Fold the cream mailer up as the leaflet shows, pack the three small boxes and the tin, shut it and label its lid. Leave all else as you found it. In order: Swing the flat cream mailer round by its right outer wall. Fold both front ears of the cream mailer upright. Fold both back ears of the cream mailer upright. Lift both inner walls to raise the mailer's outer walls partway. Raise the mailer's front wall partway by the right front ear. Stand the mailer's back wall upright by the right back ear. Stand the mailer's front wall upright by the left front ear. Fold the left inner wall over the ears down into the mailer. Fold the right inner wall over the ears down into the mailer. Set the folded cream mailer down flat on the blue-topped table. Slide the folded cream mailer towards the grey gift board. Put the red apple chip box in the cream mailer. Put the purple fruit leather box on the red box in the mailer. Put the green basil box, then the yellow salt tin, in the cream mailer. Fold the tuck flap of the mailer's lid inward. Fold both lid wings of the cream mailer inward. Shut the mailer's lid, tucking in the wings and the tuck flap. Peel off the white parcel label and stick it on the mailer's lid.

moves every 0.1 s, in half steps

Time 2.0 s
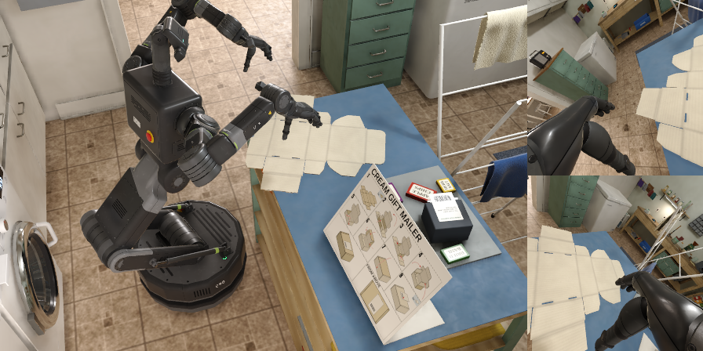C547 R516801579500600500579500561096t515488623i521606624m504606625r487607622l472604602e443770510 L481806681500600500421500439096t515512623i521394624m504394625r487393622l472396602e413767729

R498498501 L498498501
R498492501e506506495 L498492501
R497476500e516508488 L497478500e499484496
R496458498500500497500e524500482 L494458499502500499500e495472494
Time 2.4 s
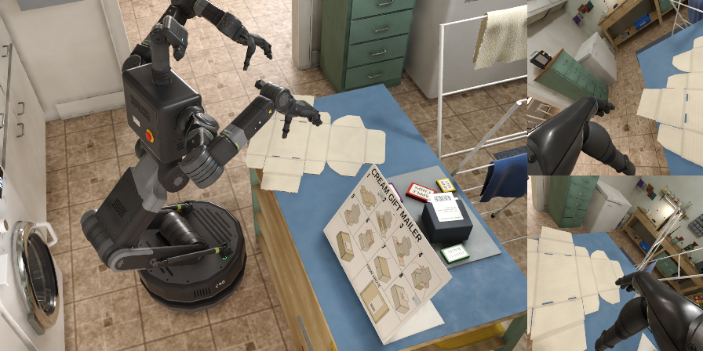C547 R516799579500600500579500561096t515488623i521606624m504606625r487607622l472604602e445771509 L481804681500600500421500439096t515512623i521394624m504394625r487393622l472396602e413766728

R494446499e527486482 L494444499e493460490
R496442501e526476488 L497442500e491454489
R497450502e521472491 L498452501e493458490
R501458504e518470494 L500460503e492460493
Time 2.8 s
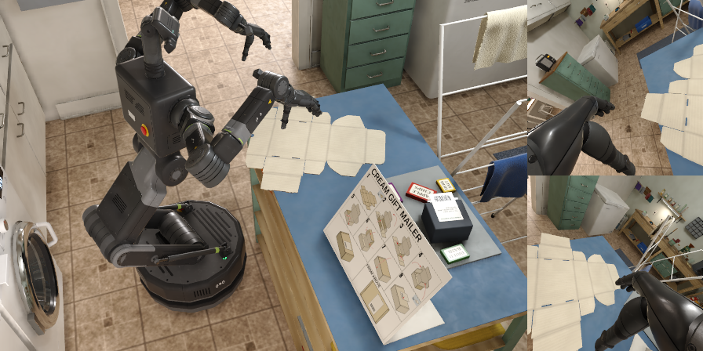C547 R515787578501600501579499561096t515488623i521606624m504606625r487607622l472604602e450767507 L481792680501600501421501439096t515512623i521394624m504394625r487393622l472396602e411757726

R501458504e518470494 L501460504e492460493
R502458503e518470494 L501458504e494460492
R501462504e516468495 L501464504e496462495
R501476504498500501500e512474496 L501478502498500501500e498472497
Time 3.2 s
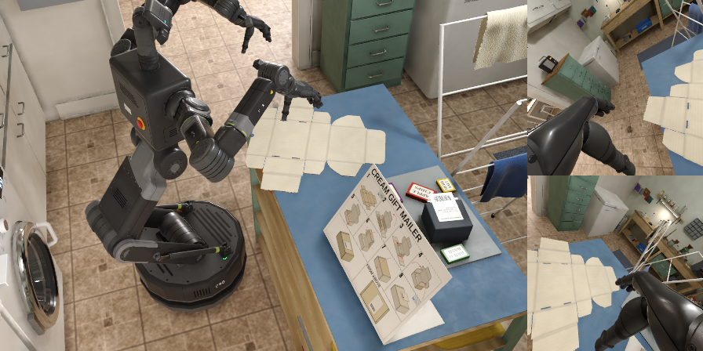C547 R516780579501600501579499561096t515488623i521606624m504606625r487607622l472604602e453760505 L481784680501600501421501439096t515512623i521394624m504394625r487393622l472396602e410749725

Re509490498 L501494504
hold
L500500503
R500496503
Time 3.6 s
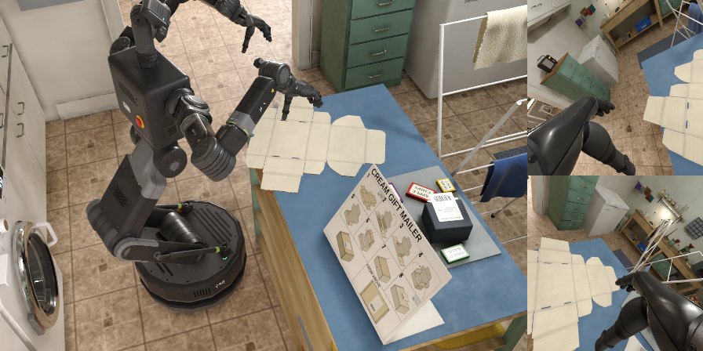C547 R516780579500600500579500561096t515488623i521606624m504606625r487607622l472604602e454759505 L481784681500600500421500439096t515512623i521394624m504394625r487393622l472396602e409747725

hold
hold
B500500495
B500500484
B500500470
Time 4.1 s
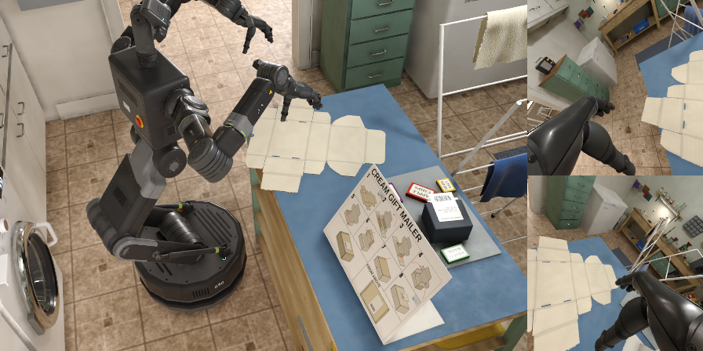C547 R515780575500600500581500558096t515488623i521606624m504606625r487607622l472604602e452759504 L483784678500600500419500442096t515512623i521394624m504394625r487393622l472396602e411747725

B501501458
B501501447
B501501439
B501501431
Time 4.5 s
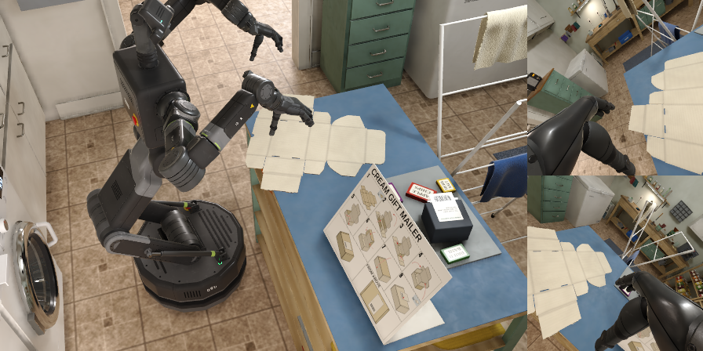C547 R506780556500600500590500544096t515488623i521606624m504606625r487607622l472604602e434759496 L491784662500600500410500456096t515512623i521394624m504394625r487393622l472396602e427747721

B501501426
B501501422
B501501425
B500501426
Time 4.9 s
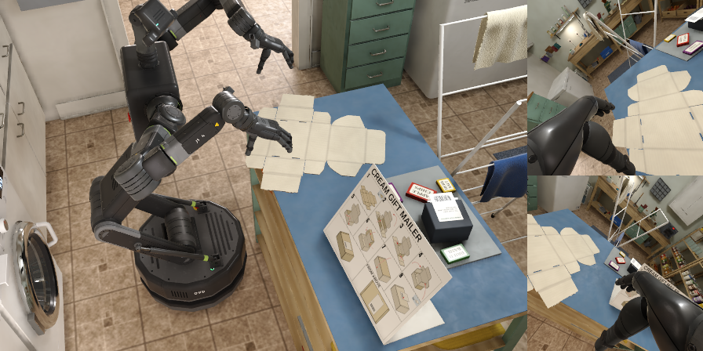C547 R488780532500600500597500523096t515488623i521606624m504606625r487607622l472604602e405759490 L498784639500600500403500477096t515512623i521394624m504394625r487393622l472396602e449747711

B500501432
B501501439
B501500448
B501500460
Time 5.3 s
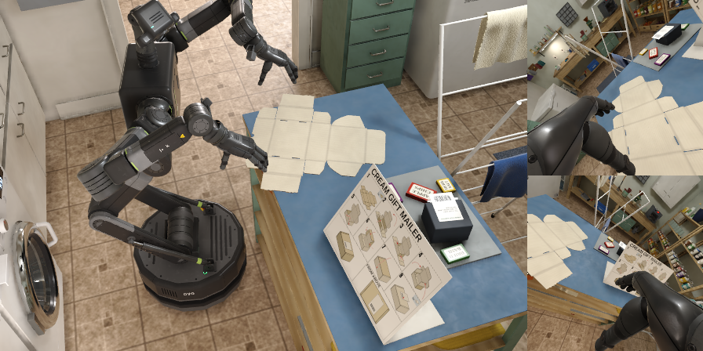C547 R472779517500600500600500506096t515488623i521606624m504606625r487607622l472604602e381759490 L500784621500600500400500494096t515512623i521394624m504394625r487393622l472396602e464747699

B500500472
B500500486
hold
hold
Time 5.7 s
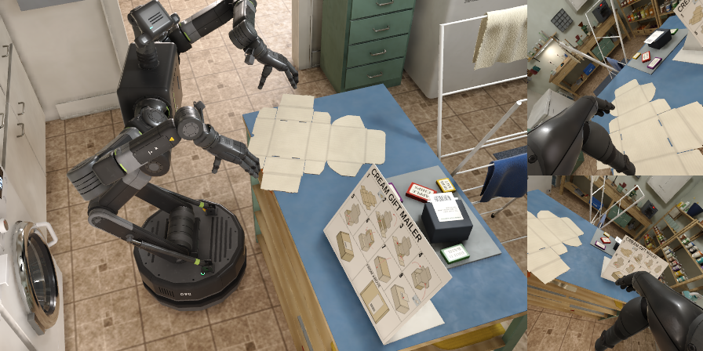C547 R468779514500600500600500502096t515488623i521606624m504606625r487607622l472604602e374759491 L500784616500600500400500498096t515512623i521394624m504394625r487393622l472396602e468747695

hold
hold
hold
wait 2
L498504497495500504500
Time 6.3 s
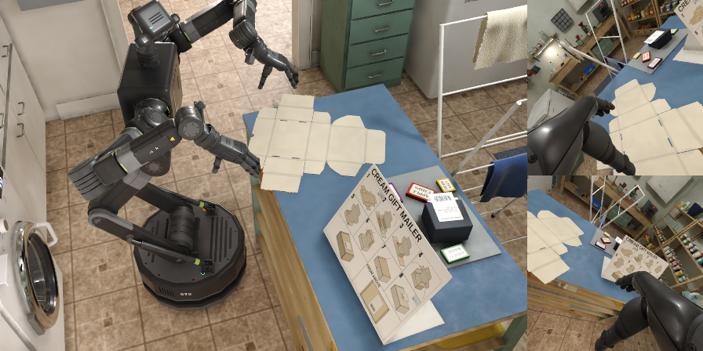C547 R468779514500600500600500502096t515488623i521606624m504606625r487607622l472604602e374759491 L500784616500600500400500498096t515512623i521394624m504394625r487393622l472396602e468747695

L493510488489498509500
L489516479481496515500e507516500
L484520469473494524500e508520501
L477524460465490530500e511528501
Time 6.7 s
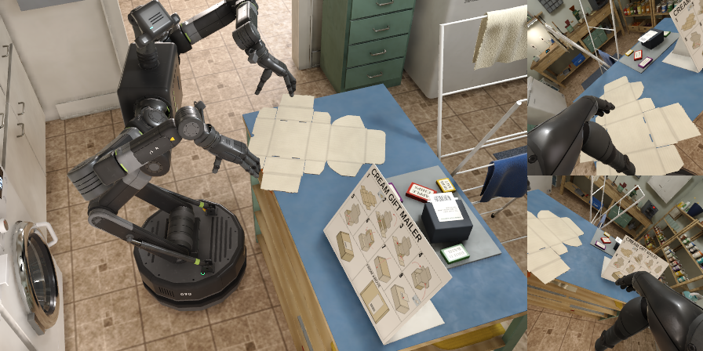C547 R468779514500600500600500502096t515488623i521606624m504606625r487607622l472604602e374759491 L496788610487598484401486496096t515512623i521394624m504394625r487393622l472396602e470750695

L471524452458488537500e514536502
L465520444451484545500e515544503
L461512436444478555500e517554502
L459502433442472565500e515560503
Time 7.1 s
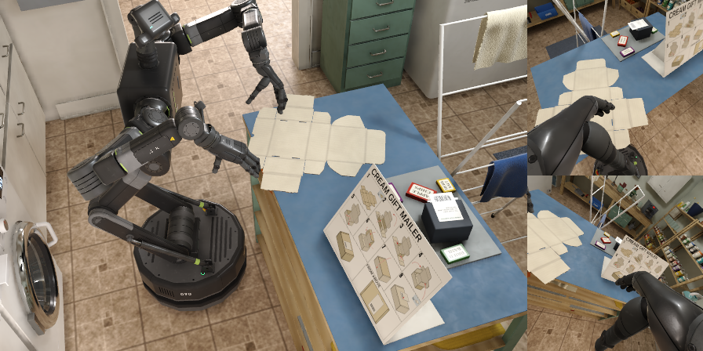C547 R468779514500600500600500502096t515488623i521606624m504606625r487607622l472604602e374759491 L489791598464582455410457494096t515512623i521394624m504394625r487393622l472396602e473759696

L463488432439466575500e514562505
L470470435437460586500e512572506
L482454441436456600500e511580504
L501440452437452612500e506586508
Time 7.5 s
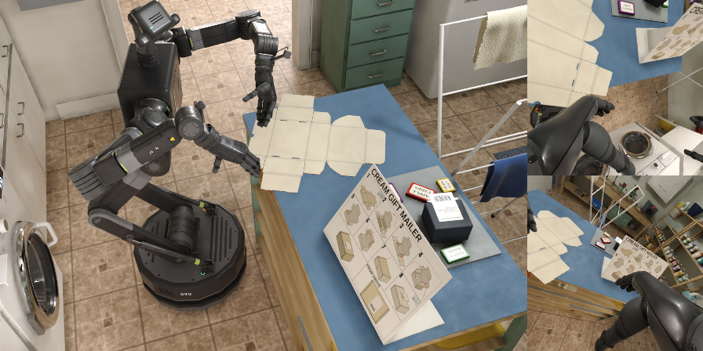C547 R468779514500600500600500502096t515488623i521606624m504606625r487607622l472604602e374759491 L481784583449525418452412503096t515512623i521394624m504394625r487393622l472396602e475773697

L527430466438450623500e500590510
L552426483440452632500e496590505
L572426502440456639500e492588506
L580426522444466637500e489580506
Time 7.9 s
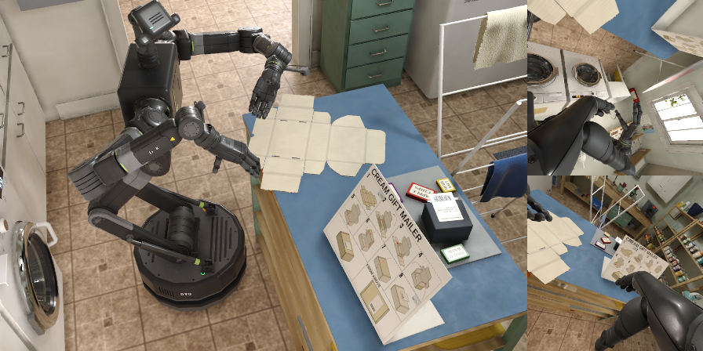C547 R468780514500600500600500502096t515488623i521606624m504606625r487607622l472604602e374759491 L494765578500451413542421544096t515512623i521394624m504394625r487393622l472396602e475791699

L578424536446478627500e486564505
L571422546447486619500e488550504
L566426553448492613500e488540504
L561438556450498606500e491534505
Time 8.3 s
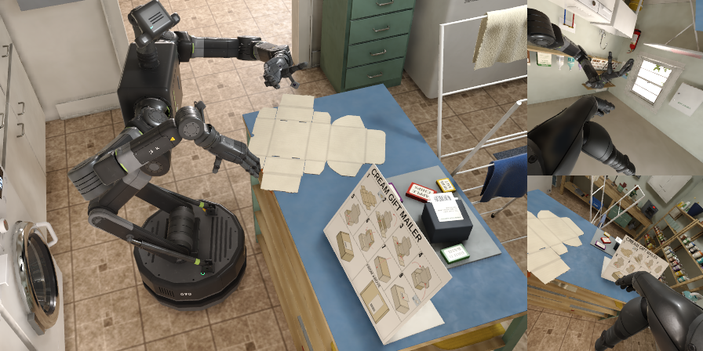C547 R468780514500600500600500502096t515488623i521606624m504606625r487607622l472604602e374759491 L509751586548445432574485565096t515512623i521394624m504394625r487393622l472396602e472801700

L561450559450504606500e490532503
L559470558454508608500
L556490553458512606500
L549510548460516606500
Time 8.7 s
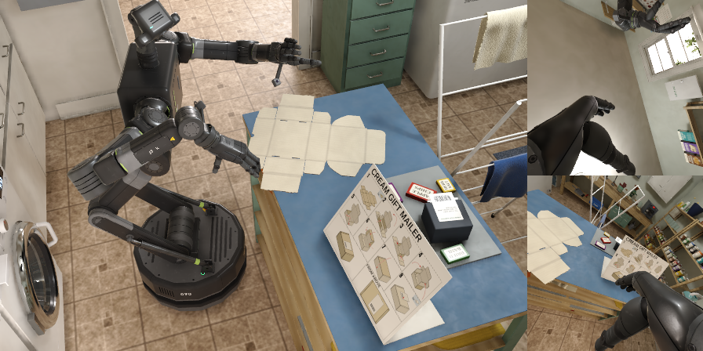C547 R468779514500600500600500502096t515488623i521606624m504606625r487607622l472604602e374759491 L525747599578482441554567551096t515512623i521394624m504394625r487393622l472396602e470807701

L540524542462520605500
L528536536466522604500e488528504
L520556535472520602500e483534508
L511580544484514598500e479534519
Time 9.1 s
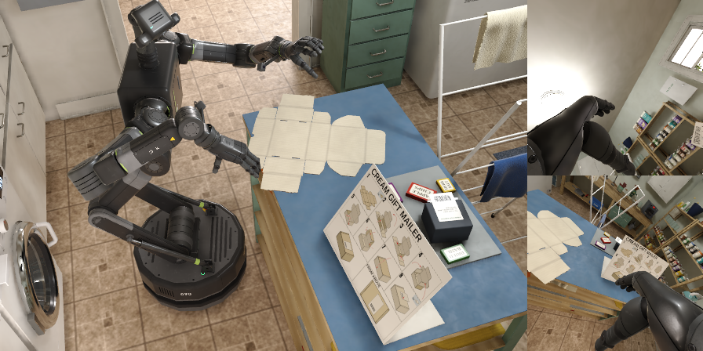C547 R468779514500600500600500502096t515488623i521606624m504606625r487607622l472604602e374759491 L530758606566525429495595530096t515512623i521394624m504394625r487393622l472396602e467812703

L508600560499504587500e470532533
L504616575515494569500e466530544
L501622587529486554500e461524550
L493626596535482546500e459520554
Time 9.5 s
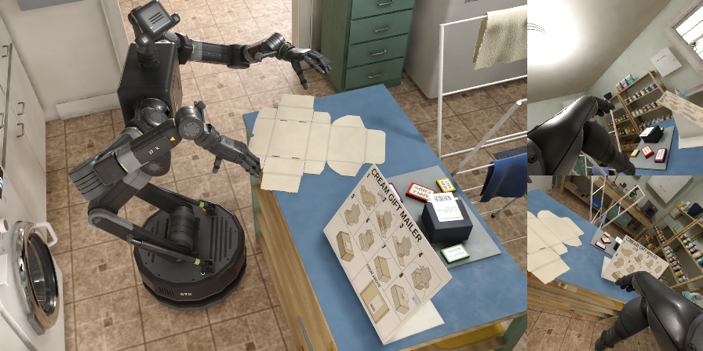C547 R468779514500600500600500502096t515488623i521606624m504606625r487607622l472604602e374759491 L530784622549561438451578538096t515512623i521394624m504394625r487393622l472396602e460819712

L484614598539482541500e459514552
L477610598539482538500e459510549
L469600594537484535500e460506546
L464588588533488533500e462504542
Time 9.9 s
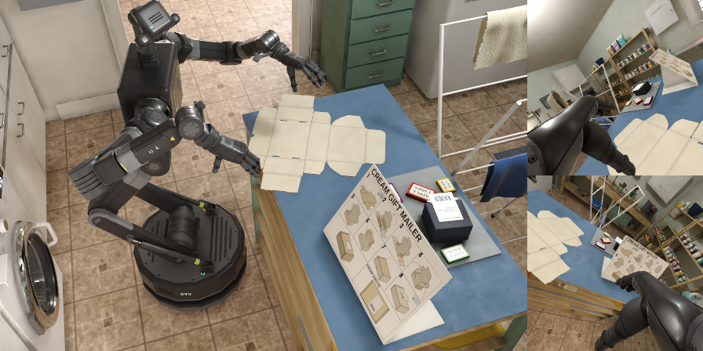C547 R468779514500600500600500502096t515488623i521606624m504606625r487607622l472604602e374759491 L525807642536585462429551548096t515512623i521394624m504394625r487393622l472396602e451822722

L461578583532490531500e465502537
L460564576529490528500e469500532
L461556570527490525500e474500528
L464546561521492521500e475498524
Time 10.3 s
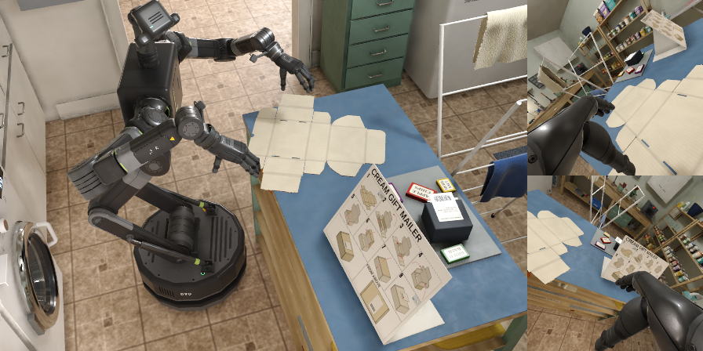C547 R468779514500600500600500502096t515488623i521606624m504606625r487607622l472604602e374759491 L516821658521596482418527550096t515512623i521394624m504394625r487393622l472396602e445822729

L466536551519494518500e480498520
L470526540517496515500e484496515
L479520531513496513500e489498511
L487512523507498510500e493498508
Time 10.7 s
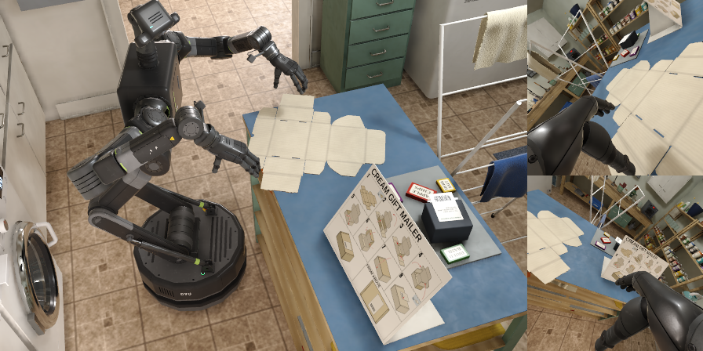C547 R468779514500600500600500502096t515488623i521606624m504606625r487607622l472604602e374759491 L510826666512599493414514549096t515512623i521394624m504394625r487393622l472396602e441822733

L493508513
L498502507501500502500
hold
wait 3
R502502503
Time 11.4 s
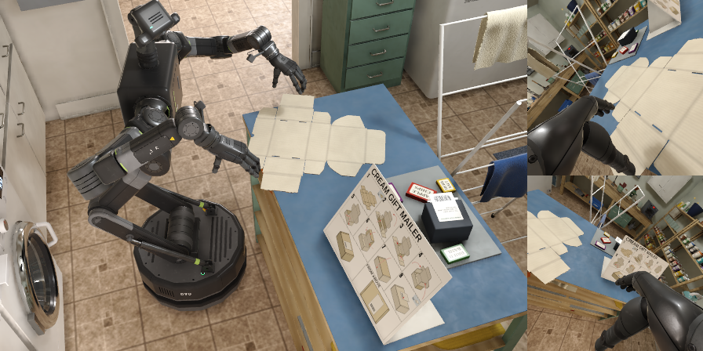C547 R468779514500600500600500502096t515488623i521606624m504606625r487607622l472604602e374759491 L509827667510599494414512549096t515512623i521394624m504394625r487393622l472396602e440822734

R509512505500500503500e512508493
R515524509498498504500e524516489
R521536511498496507500e536524485
R528546516496496508500e547530482
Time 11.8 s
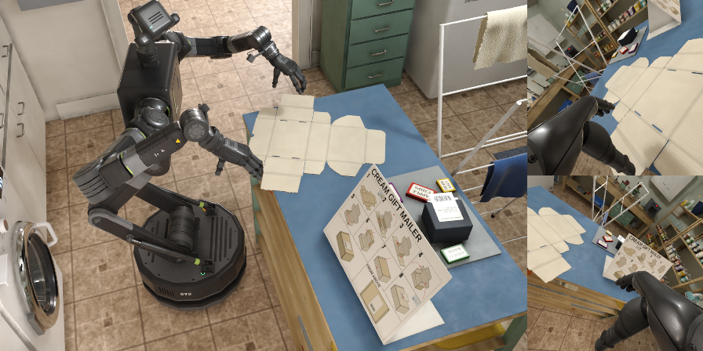C547 R470783515498600499600502503096t515488623i521606624m504606625r487607622l472604602e379762489 L509827667510599494414512549096t515512623i521394624m504394625r487393622l472396602e440822734

R533556523496496508500e559536482
R537564532495496509500e568546480
R539568538495494509500e576550484
R542572548495494506500e584560488
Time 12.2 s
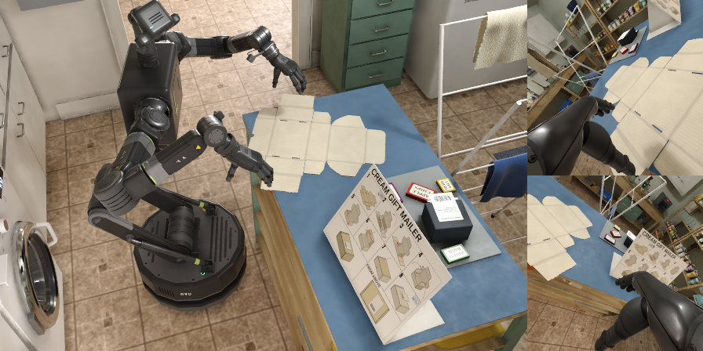C547 R477797521491599496599510507096t515488623i521606624m504606625r487607622l472604602e393771485 L509827667510599494414512549096t515512623i521394624m504394625r487393622l472396602e440822734

R544572557494494505500
R544574570493492500500
R543570578494492499500
R539564586496492495500
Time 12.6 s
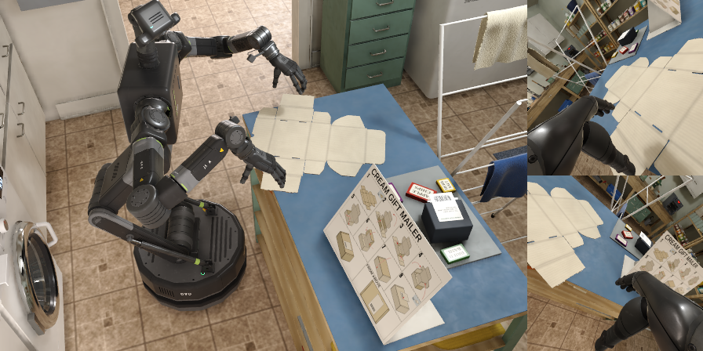C547 R486813534489599491599512511096t515488623i521606624m504606625r487607622l472604602e411785485 L510827667510599494414512549096t515512623i521394624m504394625r487393622l472396602e440822734

R535556594498494494500
R528548599498494491500e589578540
R525540605501494489500e585576548
R518532605505494486500e574572554
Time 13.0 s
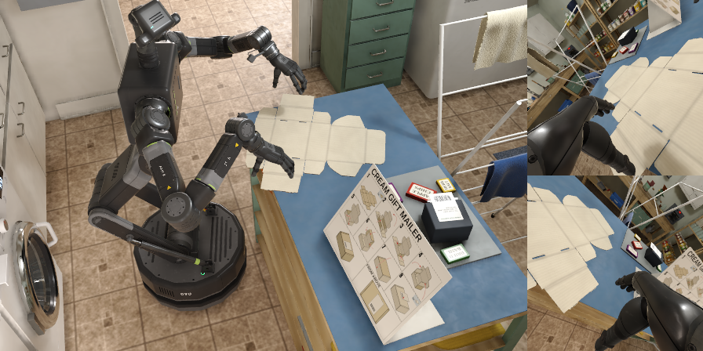C547 R493822551494599490599508515096t515488623i521606624m504606625r487607622l472604602e430801493 L510827667510599494414512549096t515512623i521394624m504394625r487393622l472396602e440822734

R512522601506496485500e565566558
R505514595507498487500e558560559
R501506587510498487500e548550556
R497502581510498487500e541544554
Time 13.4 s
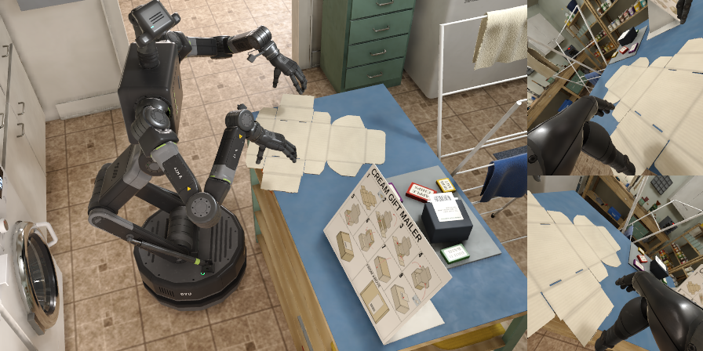C547 R496827571503600495598498517096t515488623i521606624m504606625r487607622l472604602e443813505 L510827667510599494414512549096t515512623i521394624m504394625r487393622l472396602e440822734

R496498566509500488500e532536548 L499498498
R494496555508500491500e524528542
R495496539506500495500e516522531
R495496524505500496500e510514520
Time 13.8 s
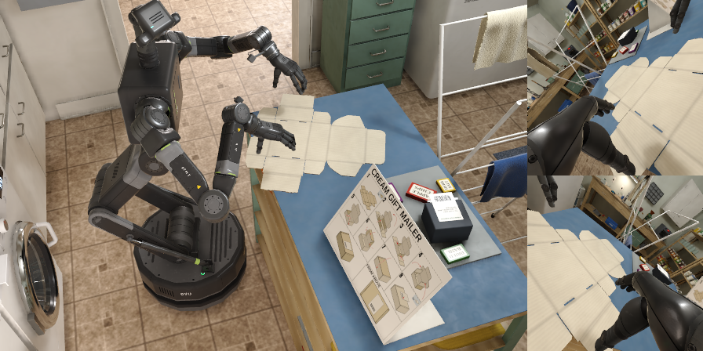C547 R496827585511599501598489517096t515488623i521606624m504606625r487607622l472604602e448819514 L510827667510599494414512549096t515512623i521394624m504394625r487393622l472396602e440822734

R497498510
hold
hold
hold
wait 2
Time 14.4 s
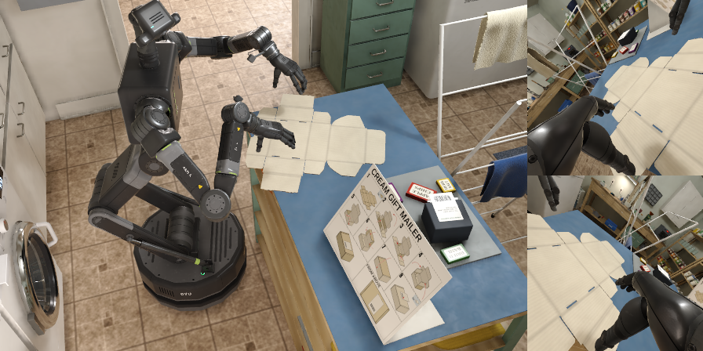C547 R496827587512599502598488517096t515488623i521606624m504606625r487607622l472604602e449820515 L510827667510599494414512549096t515512623i521394624m504394625r487393622l472396602e440822734

R497496500
hold
hold
R497498500
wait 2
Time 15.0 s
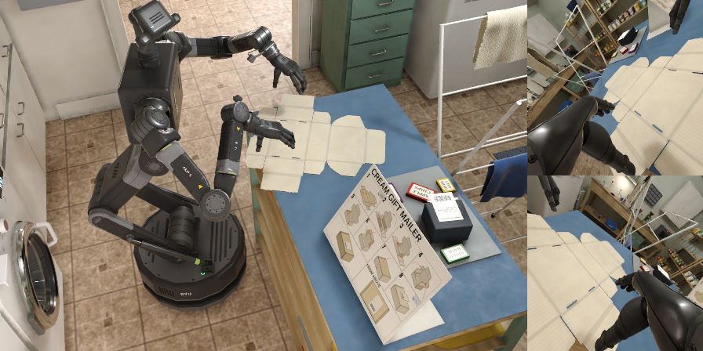C547 R496827587512599502598488517096t515488623i521606624m504606625r487607622l472604602e449820515 L510827667510599494414512549096t515512623i521394624m504394625r487393622l472396602e440822734

R498540501500498500500 L498538501
R498580501 L497578502
R497596500 L496596501
R497580500 L497582500
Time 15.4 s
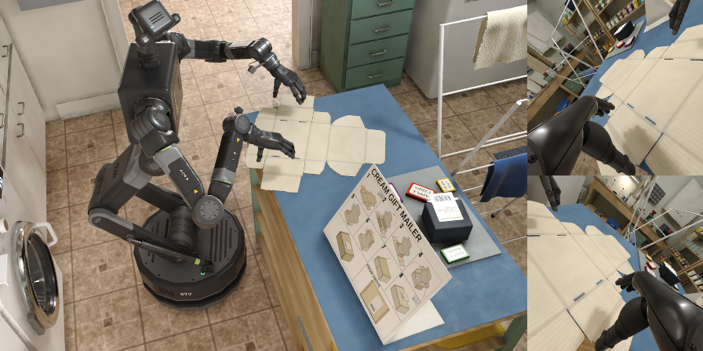C547 R495841587511599502598488518096t515488623i521606624m504606625r487607622l472604602e442826513 L510842668510599494414512550096t515512623i521394624m504394625r487393622l472396602e435827734

R497550500 L497550500
hold
R500500500 L500498500
L500498500
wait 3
L499496498
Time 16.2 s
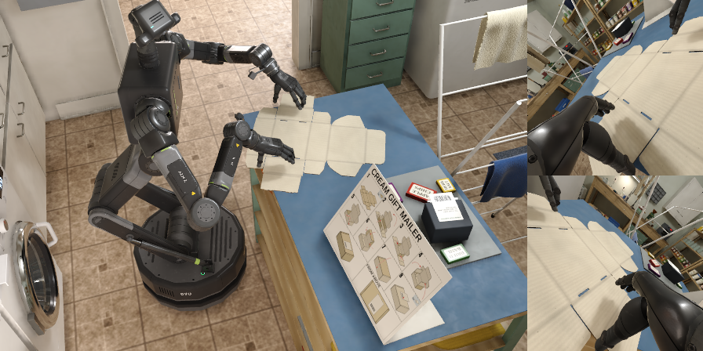C547 R495846587512599502598488518096t515488623i521606624m504606625r487607622l472604602e439828512 L510846668510599494414512549096t515512623i521394624m504394625r487393622l472396602e432829734

R500498500
hold
hold
hold
R500512500 L499512498
